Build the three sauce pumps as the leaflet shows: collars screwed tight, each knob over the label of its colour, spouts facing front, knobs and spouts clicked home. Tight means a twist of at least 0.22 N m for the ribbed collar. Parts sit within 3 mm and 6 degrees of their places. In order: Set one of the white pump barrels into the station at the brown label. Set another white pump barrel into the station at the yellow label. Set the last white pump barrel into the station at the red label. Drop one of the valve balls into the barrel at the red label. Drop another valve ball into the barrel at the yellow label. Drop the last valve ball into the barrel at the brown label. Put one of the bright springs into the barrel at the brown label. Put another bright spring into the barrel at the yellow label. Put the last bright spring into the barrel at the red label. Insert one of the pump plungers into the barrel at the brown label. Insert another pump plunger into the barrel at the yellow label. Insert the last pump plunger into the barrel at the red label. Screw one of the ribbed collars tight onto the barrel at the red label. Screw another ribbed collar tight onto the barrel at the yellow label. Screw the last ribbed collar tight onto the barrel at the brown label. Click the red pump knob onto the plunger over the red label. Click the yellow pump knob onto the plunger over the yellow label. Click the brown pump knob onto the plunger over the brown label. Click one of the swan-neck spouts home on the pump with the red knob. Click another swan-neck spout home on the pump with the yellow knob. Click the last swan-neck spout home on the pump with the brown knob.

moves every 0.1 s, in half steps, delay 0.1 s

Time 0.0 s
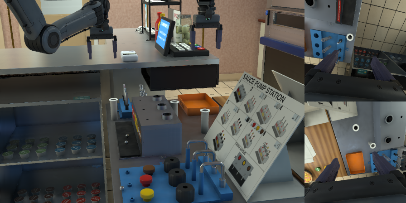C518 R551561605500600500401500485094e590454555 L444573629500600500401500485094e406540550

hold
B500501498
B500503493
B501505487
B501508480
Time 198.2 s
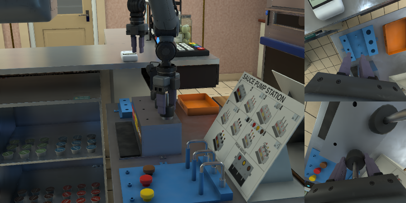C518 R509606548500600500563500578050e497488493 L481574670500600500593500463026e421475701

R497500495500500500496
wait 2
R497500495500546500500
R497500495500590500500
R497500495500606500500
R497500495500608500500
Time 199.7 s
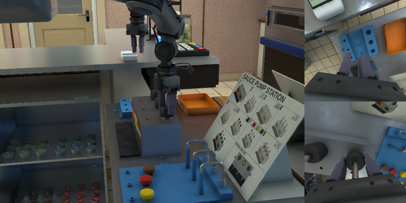C518 R510606548501600500540500408050e494504484 L481574670500600500593500463026e421475701

R495502496499608502500
R495502496499608502500
R495502496499608502500e496510493
R495502496499608502500e501500498
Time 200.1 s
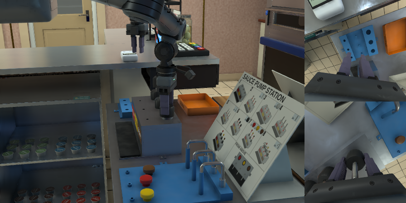C518 R510606548500600500461500408050e493509483 L481574670500600500593500463026e421475701

R495502496500608500500e501498498
R494502498500608500500e499500498
R496502499500608500500e497504495
R496502499500608500500e500500500
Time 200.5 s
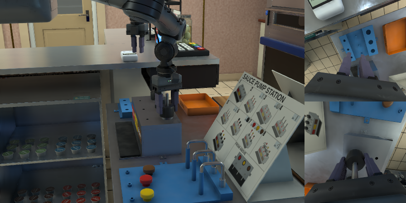C518 R509606548500600500406500465050e493509483 L481574670500600500593500463026e421475701

R496502499500608500500
R497502497500608500500e499498496
R497502497500608500500
R497502497500608500500e499500496
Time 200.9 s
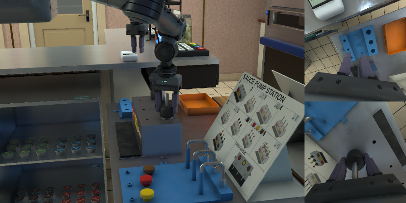C518 R509606548500600500410500544050e493510483 L481574670500600500593500463026e421475701

R497502497500608500500e501496498
R497502497500600500500
R497502497500574500500
R497500497500542500510
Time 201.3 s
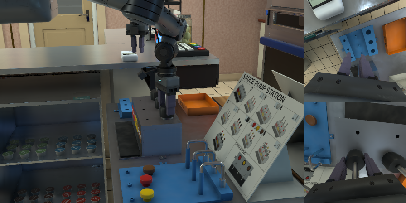C518 R509607548500600500465500594050e492510482 L481574670500600500593500463026e421475701

R497500497500520500509
hold
hold
hold
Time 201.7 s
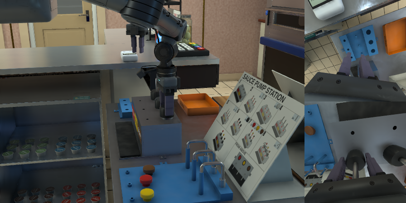C518 R509607548500600500478500598059e492512482 L481575670500600500593500463026e421475701

hold
R502500501500492500500
R500500500500454500500
R500500500500414500500e508478507
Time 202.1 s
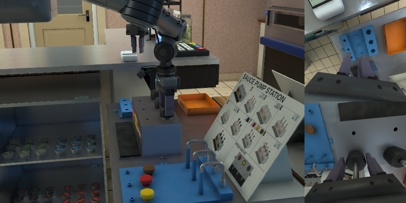C518 R509607547500600500471500596059e492512482 L481575670500600500593500463026e421475701

R500500500500398500500
R502500501500394500500
R500500500500394500500e509472511
R499500502500394500500
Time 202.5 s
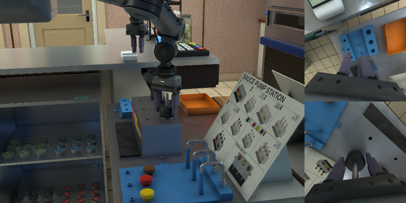C518 R509607547500600500413500548059e493507483 L481575670500600500593500463026e421475701

R502498501500394500500
R501500498500394500500
R500500500500392500500e508470515
R498500499500392500500
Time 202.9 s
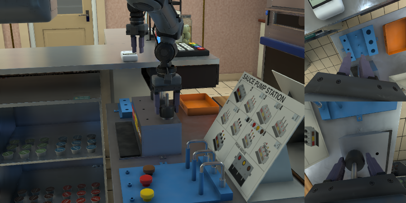C518 R509607547500600500405500470059e495502485 L481575670500600500593500463026e421475701

R500498500500394500500
R501500498500396500500
R500500500500394500500e506468521
R499500502500394500500
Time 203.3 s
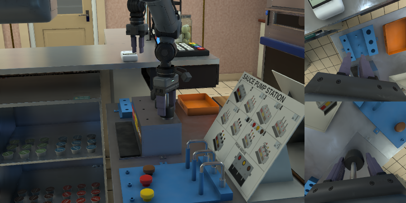C518 R509607547500600500456500410059e496496488 L481575670500600500593500463026e421475701

R500498500500394500500e503486511
R500498500500392500500e500498500
R500500500500394500500e500502500
R500502500500394500500
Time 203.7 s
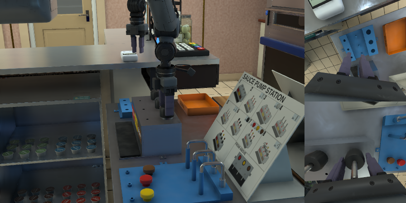C518 R509607547500600500535500406059e497492491 L481575670500600500593500463026e421475701

R500500500500394500500e500498500
R500500500500394500500e499504496
R501500498499394502500e500502500
R502500501500394500500e500502500
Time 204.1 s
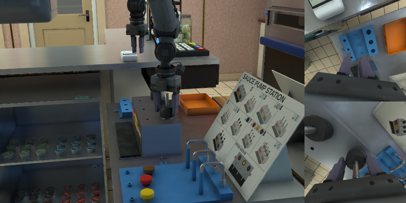C518 R509607547500600500592500461059e497491491 L481575670500600500593500463026e421475701

R500500500500392500500e500500500
R498500499500392500500e500498500
R500500500500394500500e499504496
R500500500499400502500e500504500
